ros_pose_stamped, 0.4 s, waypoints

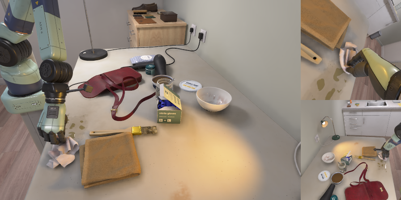R 408 168 22, -17 -13 -98, 97 -22 -14, 0, tips 15 40 125, 22 52 126, 4 51 125, -13 47 121, -27 49 109. Camera 947 318 497, -79 27 -56, 32 95 0
pose: {position: {x: 0.4078, y: 0.1682, z: 0.0219}, orientation: {x: -0.773, y: -0.625, z: 0.105, w: 0.004}}
gripper: {position: 0.0000}
thumb: {thumb_x: 0.0151, thumb_y: 0.0396, thumb_z: 0.1251}
index: {index_x: 0.0223, index_y: 0.0519, index_z: 0.1261}
middle: {middle_x: 0.0041, middle_y: 0.0506, middle_z: 0.1250}
ring: {ring_x: -0.0125, ring_y: 0.0470, ring_z: 0.1212}
little: {little_x: -0.0274, little_y: 0.0487, little_z: 0.1093}

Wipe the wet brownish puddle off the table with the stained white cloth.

pose: {position: {x: 0.3891, y: 0.1658, z: 0.0220}, orientation: {x: -0.776, y: -0.623, z: 0.105, w: 0.003}}
gripper: {position: 0.0007}
thumb: {thumb_x: 0.0168, thumb_y: 0.0595, thumb_z: 0.1175}
index: {index_x: 0.0200, index_y: 0.0387, index_z: 0.1208}
middle: {middle_x: 0.0039, middle_y: 0.0466, middle_z: 0.1227}
ring: {ring_x: -0.0125, ring_y: 0.0477, ring_z: 0.1220}
little: {little_x: -0.0273, little_y: 0.0487, little_z: 0.1093}
